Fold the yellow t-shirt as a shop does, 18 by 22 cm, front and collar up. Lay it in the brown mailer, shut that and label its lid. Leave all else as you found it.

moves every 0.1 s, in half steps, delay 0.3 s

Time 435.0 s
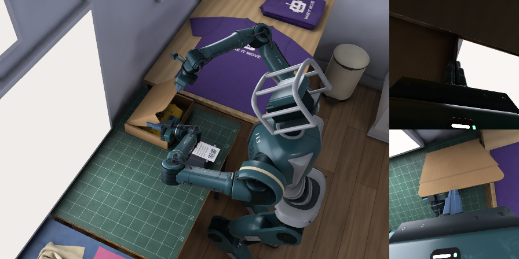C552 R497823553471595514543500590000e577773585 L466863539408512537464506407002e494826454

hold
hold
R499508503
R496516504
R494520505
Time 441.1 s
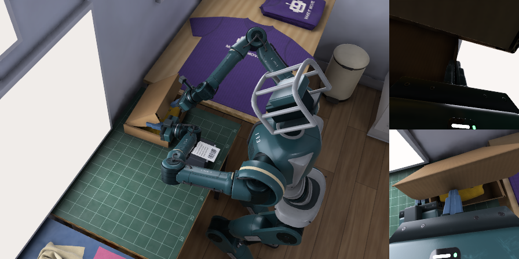C552 R492851555439574527540500592000e575781589 L465863539407513535465505406002e495826454

hold
R504496498503494496500
R508494498504486494500
R510492497503484492500
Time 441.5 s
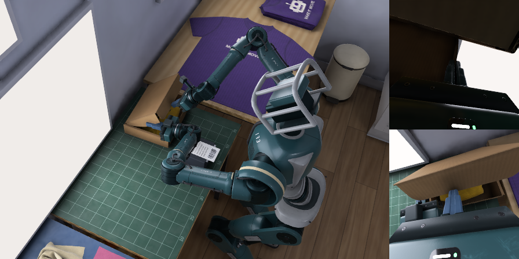C552 R492850555439574527540500591000e575780589 L465863539407513535465505406002e495826454

R511492499502482490510
R508488498504478489507e518488505
R507486501506472486506e521486507
R505486502506470486500e517492507
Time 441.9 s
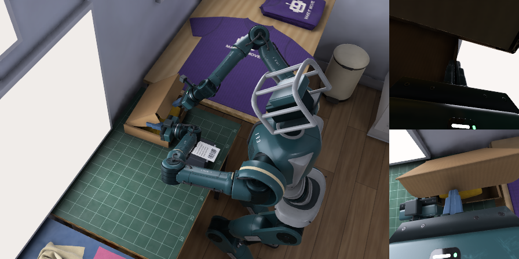C552 R494849555440577523532497595000e577779590 L465863539407513535465505406002e495826454

R504484504505470484507
R506484504505470484500
R505484502505468484504
R504484503506468486500
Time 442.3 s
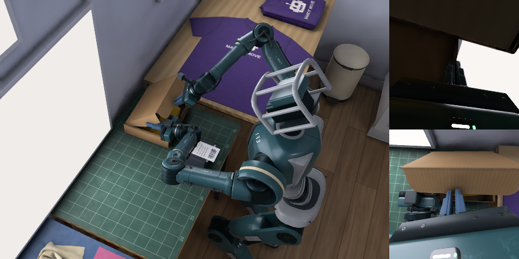C552 R495846555444582514512491599011e581777591 L466863539407513536465505407002e495826454

R500486504506468486504
R500488504505468484500
R499486507507468483504
R499486507507468483500
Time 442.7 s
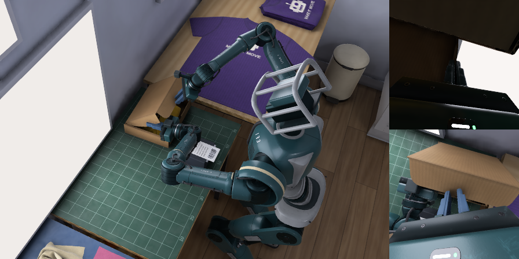C552 R496842555451587506488486598019e584778593 L466863539407513536465505407002e495826454

R498486505506468486504
R500486504506468486500
R499486507505470484506
R496488509507468483500
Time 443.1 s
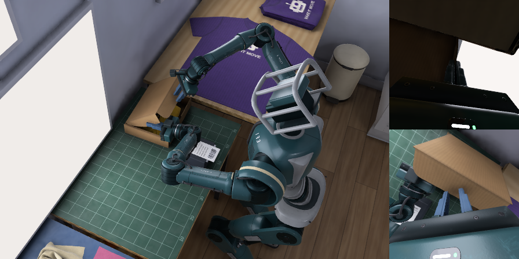C552 R496840557461592500464485592027e583779594 L466863539407513536465506407002e495826454

R491490509507466483505
R489490510507466483500
R488490512507464483506
R488490512507464483500
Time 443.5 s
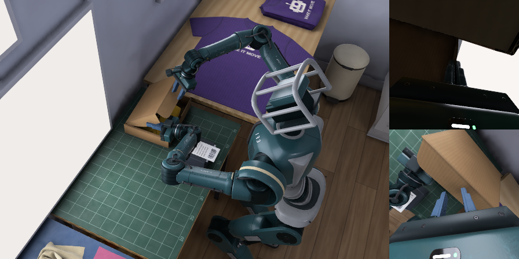C552 R496837558472596496442486580037e579781592 L466864539407512536465506407002e495826454

R487490513507466483505
R478496518507468483500
R469500522507468483504
R462502523508468485500
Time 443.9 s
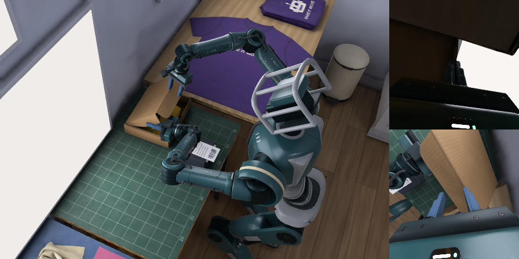C552 R493834561486599496422491562048e573783588 L466864539407512536465505407002e495826454

R464504522506470486500
R479512515504482491500
R492522506
R501524502
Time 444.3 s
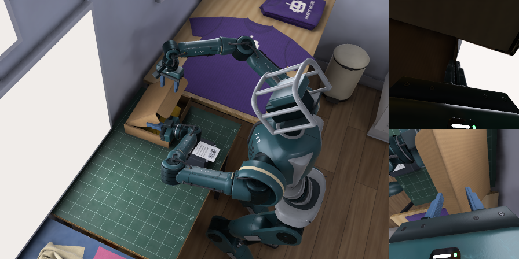C552 R487834565498600499409499542053e563786580 L466864539407512536465505407002e495826454

R500524500
R500524500499500498500
R502526499
R502526499498500496500
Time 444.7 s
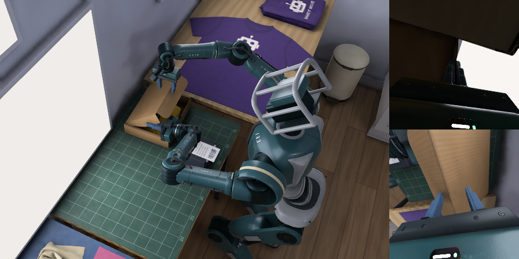C552 R485839566501600500407501537053e559789576 L466864539407512536465505407002e495826454

R500526500498500496500
R500522500
R498512501500500500497
R498506501501500502497
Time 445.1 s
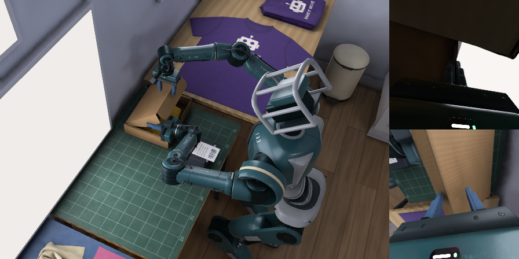C552 R485843566504600499407504536054e558791576 L466864539407512536465505407002e495826454

hold
hold
hold
hold
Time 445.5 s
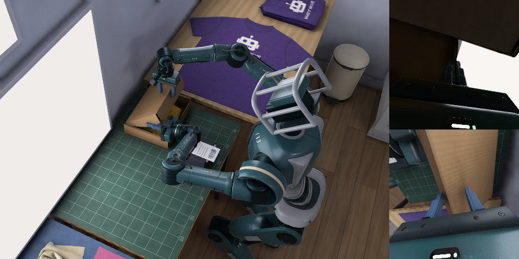C552 R485845566504600498407505536051e558793576 L466864539407513536465505407002e495826454

R500506500501502502500
R502508499502502504496
R504510498502502504500e512492510
R504510498502502504500
R501506497500502504500
R500506500 L500498500502500499511
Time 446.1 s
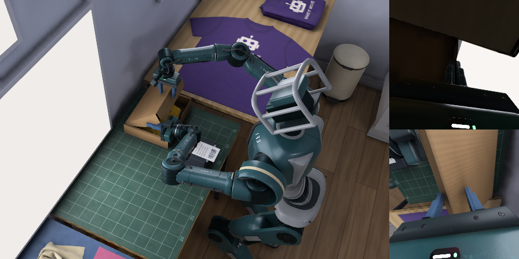C552 R486846566503600499407503537048e558793577 L466864539407513536465505407002e495826454

L499498498
L499500498500500500518
L499502498
L498502496500500500506
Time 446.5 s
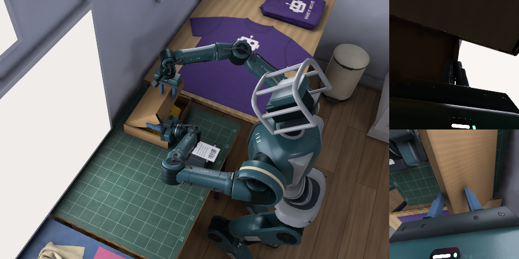C552 R486846565501600499407501538048e560791579 L466863539407513535465506406013e495826454

L497502495
L500502496
L506502495
L513502491e498494496
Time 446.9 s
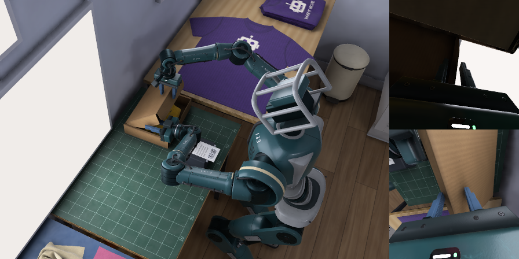C552 R486846565501600499407501538048e560791579 L465863538407513535465506406028e494826454

L527500487e498496496
L537496484e499498498
L546496480e499498498
L550496475
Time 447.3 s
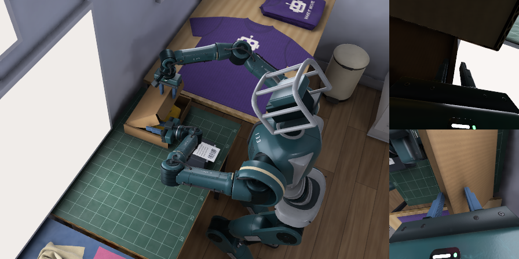C552 R486846565501600499407501538048e560791579 L467863537407513536465506407028e494825453

L553496467498504496500
L548496458497510495500
L539490449495514494500
L534484443494516492500
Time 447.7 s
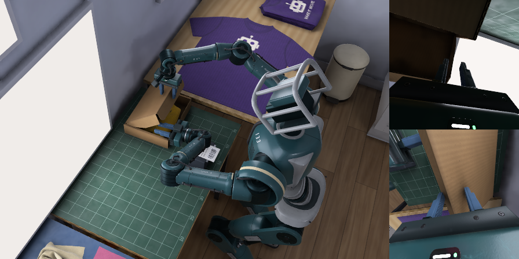C552 R486846565501600499407501538048e560792579 L477863532408513536464506407028e494825452

L527480442493516490500
L520478445495516489500
L514480455496514491500
L510486471495512494500
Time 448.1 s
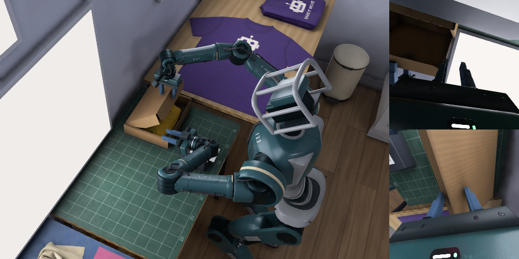C552 R486846565501600499407501538048e560792579 L486860521413520545455505411028e492822442

L506494486
L502498495499502498500
hold
hold
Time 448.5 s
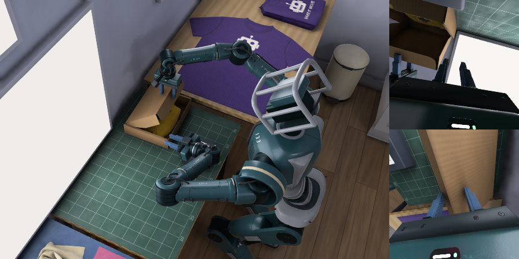C552 R486846565501600499407502538048e560792579 L489856512419526552447504415028e491816428

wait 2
L498500501
L498502501
hold
L498502501
L498500501
hold
R500504500
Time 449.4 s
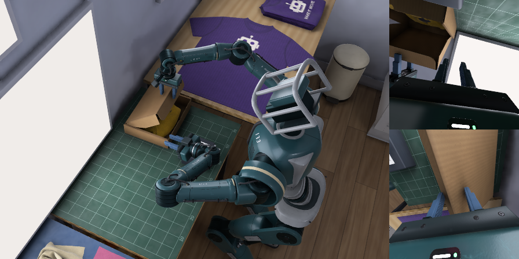C552 R486846565501600499407502538048e560792579 L489856512419527552447504415028e491815427

R502506499502500504500
R504512498504500507497
R507518496505500511496
R511524495507500514508
R513530496507500519500
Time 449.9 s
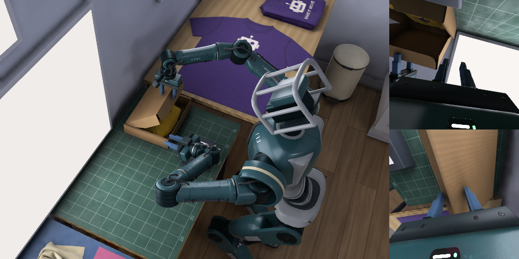C552 R487847565500600500407500538048e560791579 L489856512419527552447504415028e491815427

R515534495508500521510
R513534496509500522497
R513532494509500522490
R513534494508500521500
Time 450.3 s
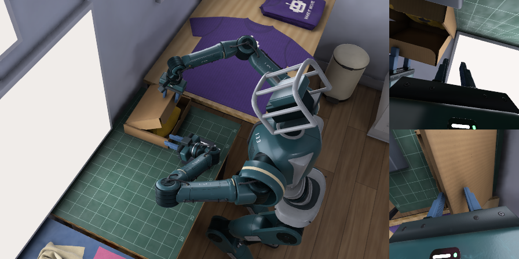C552 R489852564488599505408487538051e566790585 L489856512419527552447504415028e491815427

R513534494507500519500
R511530495506500517500
R507524496505500515500e510496506
R505522497506498513500e505494502
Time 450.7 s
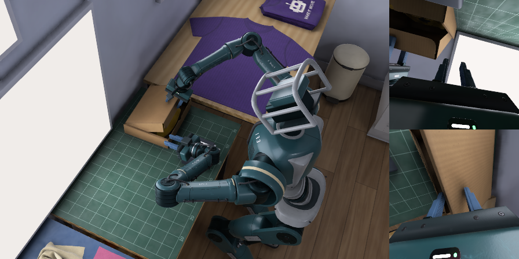C552 R492859563472595512412469536047e571789590 L489856512419527552447504416028e491815427

R505518497504498509500
R504514498503500505500
R502510499
R500504500500500500500
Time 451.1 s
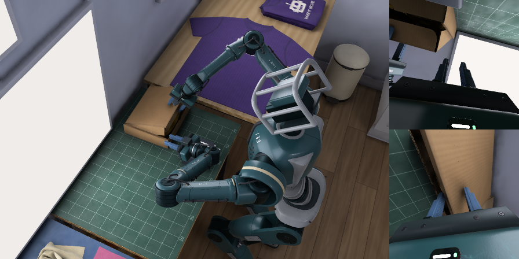C552 R493863563461591516416458534047e574788592 L489856512419527552447504415028e491815427

R500502500
hold
hold
R500508500502500504500
R502514499504500507500
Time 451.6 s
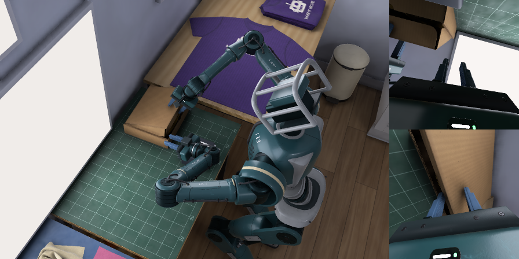C552 R494865562460590517417456534047e574789592 L489856512419527552447504415028e491815427

R504520498504500509500
R504520498503500510500
R502518499502498508500
R502514499501498502505
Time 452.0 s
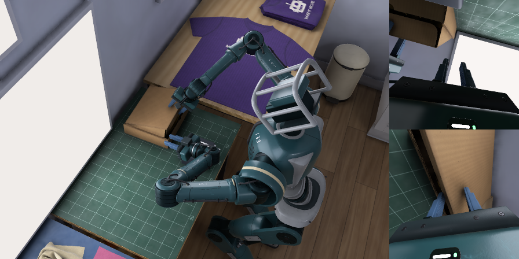C552 R494866562456588518419453534047e574789593 L489856512419527552447504415028e491815427

R504508498497500490500
R508506498492502479511
R510502497489500474500
R511502495488500472508
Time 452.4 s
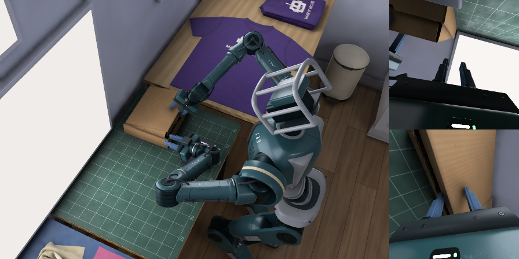C552 R495870562453586519420449533052e574790593 L489856512419527552447504415028e491815427

R514506493489500474500
R513508494490500476505
R512512496492500479500
R510514497493500481500
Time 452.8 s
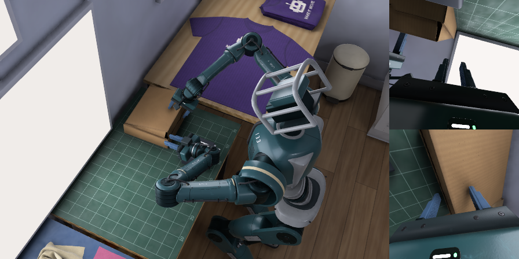C552 R497870561470594513413467536069e573791592 L489856512419527552447504415028e491815427

R507516496495500485500
R504514498495500489500
R502516499496500493500
R502516499499500494500
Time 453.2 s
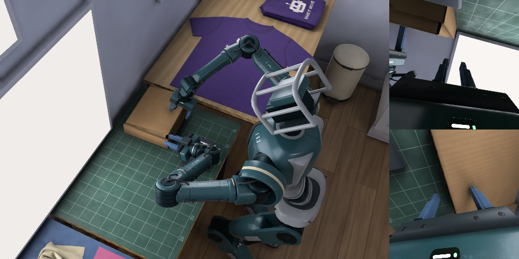C552 R499872560483598507409482537074e571794591 L489856512419527552447504415028e491815427

R502516499
R502516499499500498500e496500496
R500514500e496502497
R500510500
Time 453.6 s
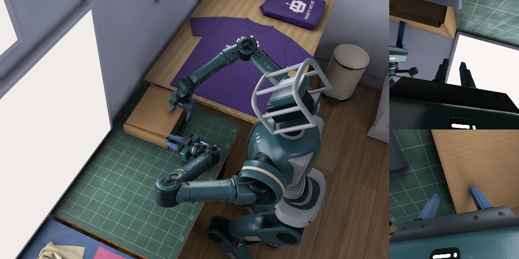C552 R499875560488599505408487538074e569796591 L489856512419527552447504415028e491815427

hold
R500506500
hold
hold
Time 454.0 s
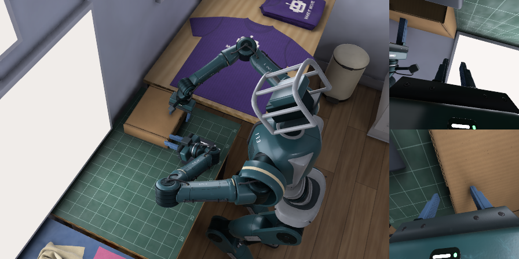C552 R499877560488599505408487538074e568796590 L489856512419527552447504415028e491815427

hold
R500496500
R500488500
R500476500
R500468500
R498466501
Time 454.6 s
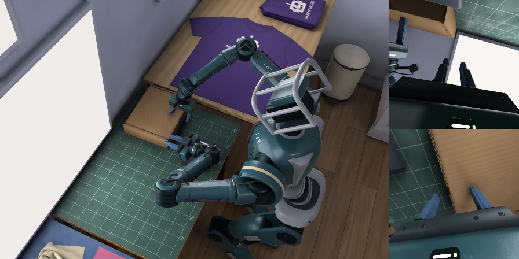C552 R499877560488599505408488538074e568797590 L489856512419527552447504415028e491815427

R498468501
R500468500
R500470500
R500474500
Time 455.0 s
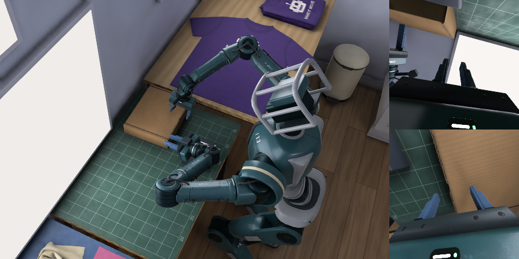C552 R499871560489599505408488538074e569794590 L489856512419527552447504415028e491815427

R500482500
R500490500
hold
hold
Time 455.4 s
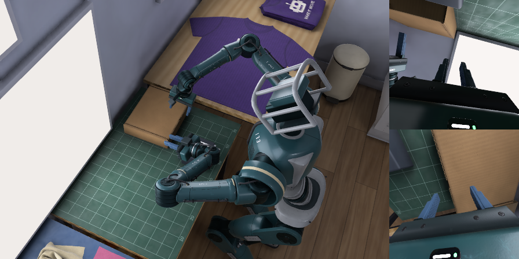C552 R499865560489599505408488538074e570791590 L489856512419527552447504415028e491815427

hold
B496500500
B485500500
R500498500 B470500500
B456500500
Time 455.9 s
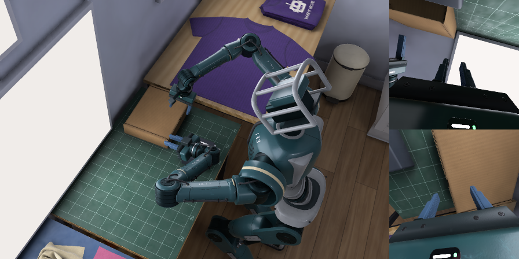C552 R499864560489599505408488538074e571791590 L489856512419527552447504415028e491815427

B446500500
B440500500
B441500500
B448500500
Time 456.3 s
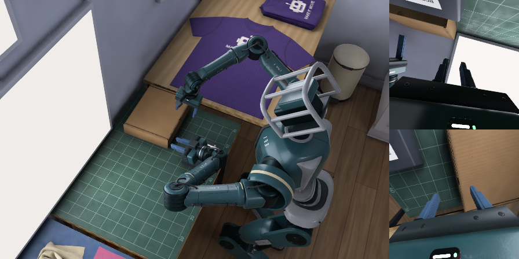C552 R509864555489599505408488538074e580791586 L498856507419527552447504415028e501815422

B459500500
B473500500
B489500500
hold
